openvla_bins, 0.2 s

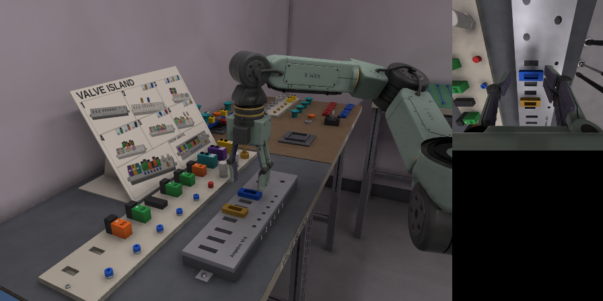R 51 63 768, 2 92 38, 89 16 -43, 61. Base. Camera 425, -2 -92 -38

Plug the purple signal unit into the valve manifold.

119 108 151 128 128 128 145 128 128 128
